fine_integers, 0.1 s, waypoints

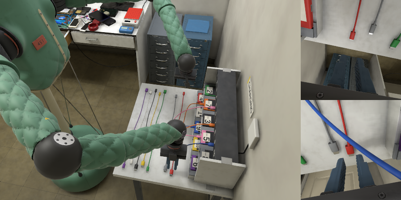R 797 -286 53, 2 -31 -95, 100 6 0, 21. L 781 207 102, -1 31 -95, -100 -2 0, 17. Base. Camera 842 -772 1080, -17 63 -76, 97 23 -3
79688,-28609,5305,19822,21093,-3139,2071,78060,20685,10161,-20747,20318,3353,1671,0,0,0

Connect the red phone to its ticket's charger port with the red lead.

79663,-28589,5342,19826,21097,-3132,2071,78253,20373,5591,-20730,20333,3292,1671,0,27,2
